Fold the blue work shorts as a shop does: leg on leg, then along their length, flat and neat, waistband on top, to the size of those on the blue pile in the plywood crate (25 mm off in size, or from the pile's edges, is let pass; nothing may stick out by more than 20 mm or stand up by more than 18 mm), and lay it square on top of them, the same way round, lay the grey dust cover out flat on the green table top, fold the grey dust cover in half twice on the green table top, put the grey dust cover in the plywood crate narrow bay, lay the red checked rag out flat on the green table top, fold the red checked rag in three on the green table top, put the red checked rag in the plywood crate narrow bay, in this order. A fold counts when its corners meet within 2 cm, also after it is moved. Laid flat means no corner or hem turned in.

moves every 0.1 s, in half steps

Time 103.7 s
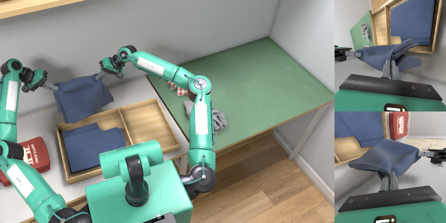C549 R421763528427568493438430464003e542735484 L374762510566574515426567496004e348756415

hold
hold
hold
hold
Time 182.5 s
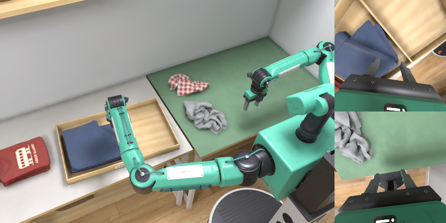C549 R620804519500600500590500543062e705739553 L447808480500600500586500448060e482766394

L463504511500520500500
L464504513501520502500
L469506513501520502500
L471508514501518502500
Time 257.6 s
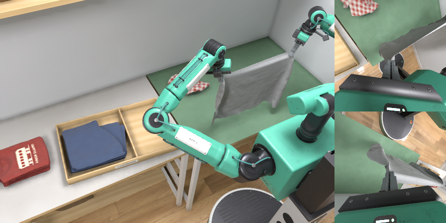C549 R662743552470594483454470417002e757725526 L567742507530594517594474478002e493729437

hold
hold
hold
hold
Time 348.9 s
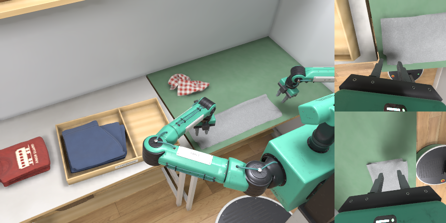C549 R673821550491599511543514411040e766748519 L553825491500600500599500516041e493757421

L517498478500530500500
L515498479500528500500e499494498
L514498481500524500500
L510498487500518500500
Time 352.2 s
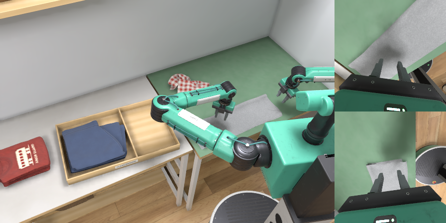C549 R674821549492599511542514410040e763743514 L582825519500600500591500459041e500757475

R464498497500492500500 B504501480
R469500498500492500500 B504501481
R471498497501492502500 B504502482
R473498498501494502500 B503501483
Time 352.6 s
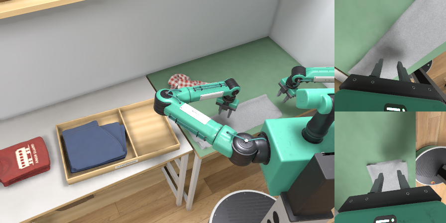C549 R674821549491599511542514410040e763742513 L588825524500600500589500454041e504757485

R475498497500494500500 B503501485
R480498498 B502501488
R484498498500496500500 B502501490
R486498497 B502501491
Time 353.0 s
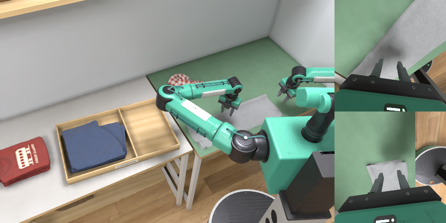C549 R674821549491599511542514410040e763742512 L591825527500600500587500451041e506757491

R488498498500498500500 B502501493
R493500499500498500500 B501500496
B500500498
hold
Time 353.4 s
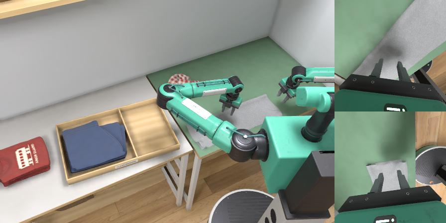C549 R674821549491599511542513410040e763742512 L592825528500600500587500450041e507757494

hold
R499498498
hold
hold
L502498499
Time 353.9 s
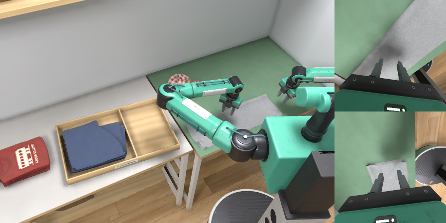C549 R674821549491599511542514410040e763742512 L592825528500600500587500450041e507757494

R501498497500496500500 L507498501500506500500
R501500497502490499500 L516498506499512498500
R502502499503484497500 L527500513501522497500
R503502497503480497500 L535500518501528497500
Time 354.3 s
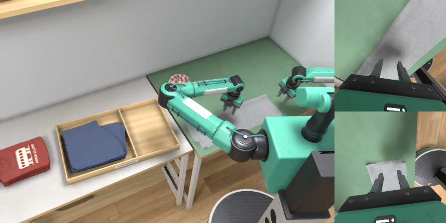C549 R674821549492599511548514413040e763743512 L595825529501600500582499443041e509757496

R503502497503478497500 L537500521501532497500
R503502497503478497500 L540500523501532497500
R501500497503476497500 L540500523500532496500
R501500497501476497500 L539500521500532496500
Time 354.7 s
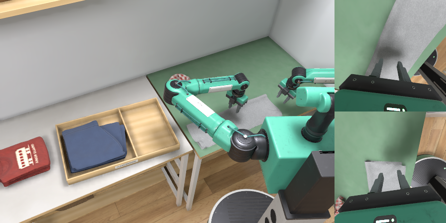C549 R675822549492599512562514423040e763743511 L603825534503600499567498426041e516758502

R504502498501478497500 L539498521500532496500
R504502498503478497500 L539498521501532497500e536500529
R503502497503478497500 L539500521501532497500e536500529
R501500497503478497500 L539500521501532497500e535504527
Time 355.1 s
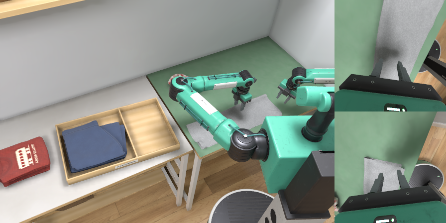C549 R675822549492599512574514434040e763743511 L611825539505600498548496412041e523758508

R501502497503476497500 L539500521498532496500e537508526
R501500497503476497500 L537500521498530496500e536504524
R503500497503478497500 L538500519500532496500
R503500497503478497500 L538500519503532497500
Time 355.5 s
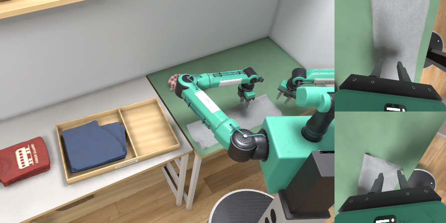C549 R676823549492599512584513448040e764743511 L619825544507600496526495404041e530759513

R501502497503478497500 L536500520501532497500
R501502497503476497500 L537500521501532497500
R501502497503476497500 L539498521500530496500
R501502497503478497500 L539498521500532496500
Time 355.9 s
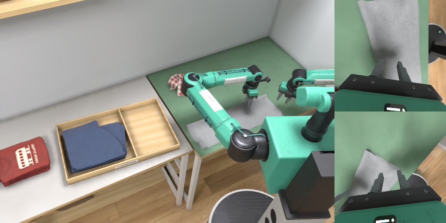C549 R676824549493599513592512463040e764744511 L627826549508600495503495400041e538760517

R501502497503478497500e494496502 L537498521500532496500
R501500497503478497500 L536500520501532497500
R501500497503476497500 L538500519501532497500
R500502496502476495500 L539500521500532496500e544504517
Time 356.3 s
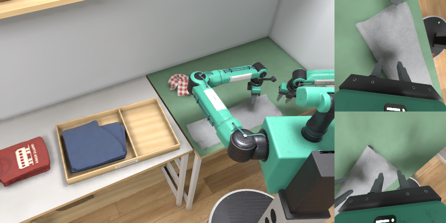C549 R676824548493599514597510479040e764743511 L635826554509599493479495402041e546762521

R501502497502478495500 L537500521500532496500e543502515
R501500497503478497500 L535500522501530497500
R501500497503476497500 L536498520500532496500
R501504497501476497500 L538500519500532496500
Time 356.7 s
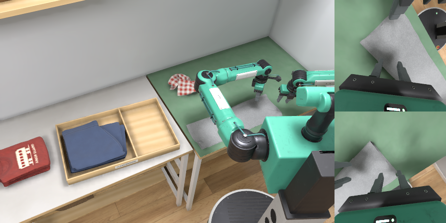C549 R677825548493599514600508496040e764743511 L643826559509599490457495410041e555763524

R501502497501478497500 L536498520500532496500
R501500497503478497500 L536500520501530497500
R501500497503478497500 L536500520501530497500
R499502498503478497500 L537500521501532497500
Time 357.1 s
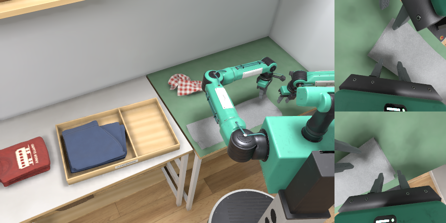C549 R677826548493599515599506511040e765743511 L650827563509599488440496420041e565764526

R501502497503476497500 L537500521500532496500
R500502496503476497500 L536500520500532496500
R500500496503478497500 L536498520502532495500e554498506
R499500498503478497500e496496502 L534498520503532497500
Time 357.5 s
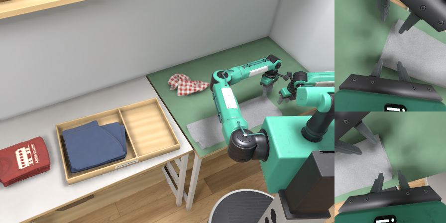C549 R678827548492599515596503529040e765744510 L659827568509599486421498439041e575765527

R499500498503480497500 L532498519501528497500
R499500498503482497500 L528500515501524497500
R498502496501486497500 L520500511501518497500
R499500498501490497500 L512498508501512497500
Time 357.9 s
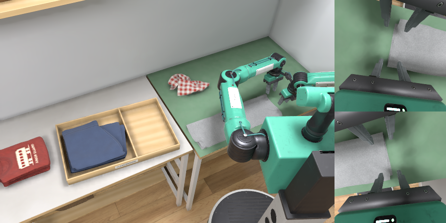C549 R678827548492598516591501541040e765743510 L665827572507599485411499454041e585765527

L505498502
L502498499500502500500
hold
hold
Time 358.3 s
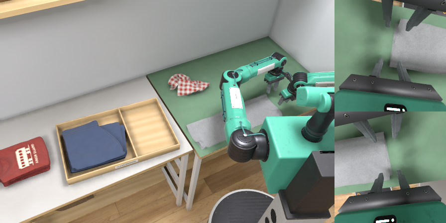C549 R678827548493598516590500543040e765743510 L666827573507598484410500457041e587765527

L497498497
hold
R497496497
hold
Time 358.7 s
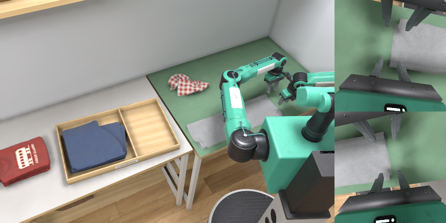C549 R678827548493598516590500543040e765743510 L666827572507598484410500456041e586765527

hold
R497498499
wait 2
R498506494 L499502498
R496516491 L499508498
